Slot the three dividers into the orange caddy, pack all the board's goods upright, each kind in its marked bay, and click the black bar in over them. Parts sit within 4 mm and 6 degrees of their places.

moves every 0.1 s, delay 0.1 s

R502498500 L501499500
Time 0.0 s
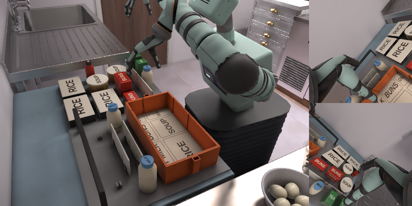C536 R482573514500600500406500466081t513490603i518589604m503590605e511568585 L490591424500600500594500534081t513510603i518411604m503410605e546564367

R503495500 L502496500e502496501
R503489500500500501500e500492500 L503489500500500501500e509484502
R504482501e502484501 L504481501e513474504
R505476501e505477501 L505475501e514469505
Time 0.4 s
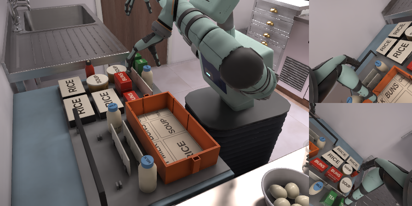C536 R483569514499600500406499466081t513490603i518589604m503590605e511565585 L491587424500600500594501534081t513510603i518411604m503410605e550557368

R504472500e504475499 L504472500e513469506
R502474500e503477499 L502474499e510473506
R500480499e503480501 L500480499e506478504
R500482499e504479502 L499482499e505479504
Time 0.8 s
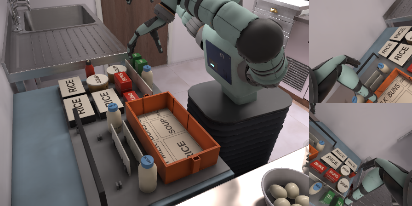C536 R484558514499600500406499466081t513490603i518589604m503590605e513554585 L492576424500600500594500534081t513510603i518411604m503410605e555544370

R501479499e505477501 L500479500e507476504
R502479500e505478501 L502480500e506478504
R502481500e504480501 L502481500e505480503
R500480499e502480500 L501481499e505479504
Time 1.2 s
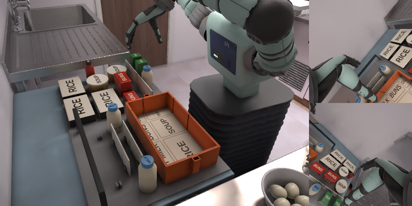C536 R484550514499600500406500466081t513490603i518589604m503590605e516544585 L492567424500600500594500534081t513510603i518411604m503410605e558534372

R500480498e502479500 L500481499e505479504
R500481499e503480500 L500481499e504480504
R500482499e502481500 L500482499e503481504
R500485499e501482501 L500486499500500500500e502482503
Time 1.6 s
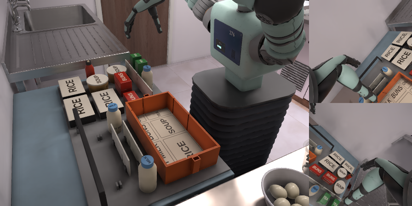C536 R483542514500600500406500466081t513490603i518589604m503590605e517535585 L491559424500600500594500534081t513510603i518411604m503410605e561524374

R500490499500500500500e502486502 L500491499e502485502
R500497499 L500497499e500493501
hold
L500499499500500500500
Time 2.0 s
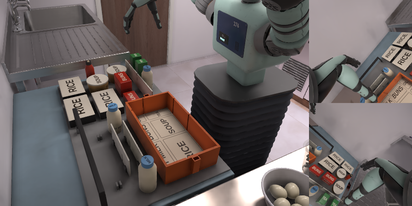C536 R482540514500600500406500466081t513490603i518589604m503590605e518531586 L491558424500600500594500534081t513510603i518411604m503410605e561520374

hold
R502497500
R502499500t500504501i500497501m500496500 L504498498
R502507500t500509501i500491501m500491500 L507501491
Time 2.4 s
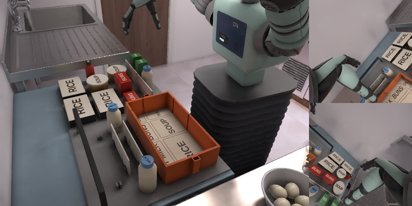C536 R482540514500600500406500466081t513490604i518589604m503589605e518531586 L490558423500600500594500534081t513510603i518411604m503410605e562520374

R501518499500499500500t500511501i500489501m500488500 L511505479
R499534497500498500500t500513500i500488500m500488500 L516511463500499500500
R498547495500497500500t500511500i500490500m500488500 L521516450500498500500
R498554495500497500500t500511500i500489500m500488500 L524519443
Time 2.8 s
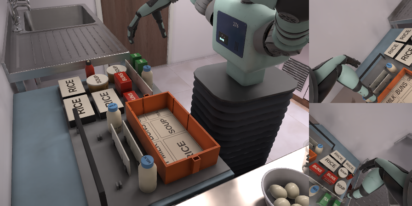C536 R481555513500600500407500464057t513505605i518574606m503574605e520536590 L496564408500600500594500535081t513510603i518411604m503410605e572526363

R498557496500497500500t500513500i500489500m500488500 L526520442500498499500
R498558496500497500500t500512500i500489500m500488500 L526521443500498499500
R497559497499497500500t500511500i500488500m500488500 L525522444500498500500
R497559497499497500500t500508500i500494500m500495500 L524524445
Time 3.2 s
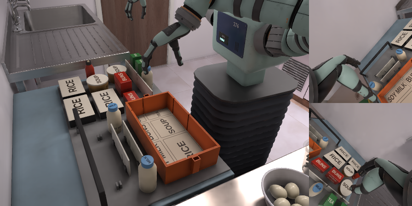C536 R479582511500600500409500460029t513518605i518560606m503560605e520542593 L507574383499600501593500537081t513510603i518411604m503410605e594536353

R497559497500497500500t500503500i500495500m500496500 L523526445499498499500
R497560497500497500500 L523528446
R496559497499497500500t501510497i500491497m500495498 L523528447500498500500
R497556497499497501500t500501500i500498500m500499500 L523528448500498500500
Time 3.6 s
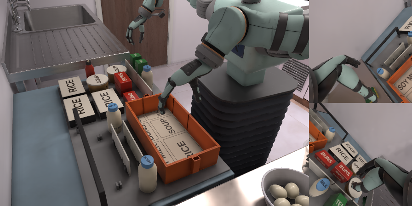C536 R477609509501600500411501455019t513523604i518554605m503555605e515550592 L517587358500600501592500540081t513510603i518411604m503410605e612542352

R498551498500498501500t501509497i500494498m500497499 L521527453
R498542498500498501500t499497501i500504501m500501501 L518522460499498500500
R497532499e490516494 L514516469
R498521500500499500500i500504501e493511494 L509510480
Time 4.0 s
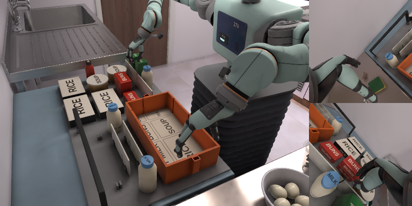C536 R476628508500600500412500452016t513526604i518554605m503554605e509560589 L524597340500600500591500541081t513510603i518411604m503410605e619544353

R500511500 L506505489
R501504501t500499500 L503501496
hold
hold
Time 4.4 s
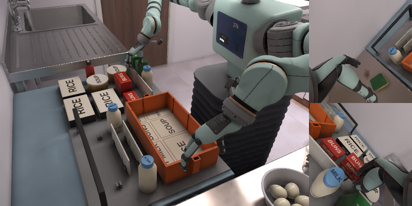C536 R476632508500600500412500452019t512524604i518555605m503555605e509562589 L526599337500600500591500542081t513510603i518411604m503410605e620544353

hold
hold
R500498500
R501497501 L501497502
R501497501
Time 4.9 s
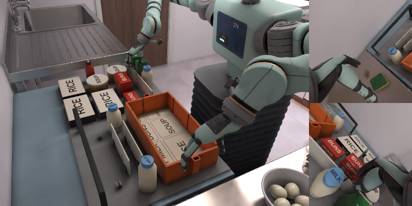C536 R476632508500600500412500452019t512524604i518555605m503555605e509562589 L526599337500600500591500542081t513510603i518411604m503410605e620544353

hold
hold
R501501501
R501503501
R501507500
